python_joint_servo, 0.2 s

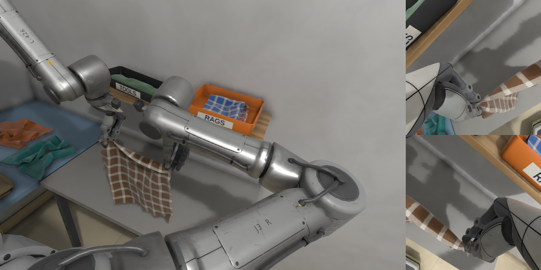R joints 74 58 -58 137 79 -97 91, 501 -128 298, -34 0 -94, 94 1 -34, 0, tips 17 41 134, 28 51 135, 6 51 136, -11 52 132. L joints 129 50 -122 134 88 -52 100, 501 96 289, -34 9 -93, -94 -3 34, 0, tips 17 -43 135, 27 -52 135, 7 -54 137, -12 -51 132. Torso joints 761. Base. Camera 62 -352 752, 78 25 -57, 38 -91 13
right.servo_j([1.299, 1.018, -1.006, 2.385, 1.386, -1.691, 1.591])
right.gripper.move(0.000)
right.move_thumb(0.017, 0.041, 0.134)
right.move_index(0.028, 0.051, 0.135)
right.move_middle(0.006, 0.051, 0.136)
right.move_ring(-0.011, 0.052, 0.132)
left.servo_j([2.253, 0.864, -2.135, 2.336, 1.540, -0.907, 1.753])
left.gripper.move(0.000)
left.move_thumb(0.017, -0.043, 0.135)
left.move_index(0.027, -0.052, 0.135)
left.move_middle(0.007, -0.054, 0.137)
left.move_ring(-0.012, -0.051, 0.132)
torso.move(0.761)
base.move(0.000, 0.000, 0.000)

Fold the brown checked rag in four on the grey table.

right.servo_j([1.304, 1.017, -1.003, 2.384, 1.394, -1.694, 1.592])
right.move_thumb(0.019, 0.061, 0.127)
right.move_index(0.022, 0.040, 0.130)
right.move_middle(0.006, 0.045, 0.132)
left.servo_j([2.253, 0.861, -2.135, 2.335, 1.540, -0.909, 1.755])
left.move_thumb(0.020, -0.068, 0.125)
left.move_index(0.021, -0.040, 0.129)
left.move_middle(0.006, -0.044, 0.132)
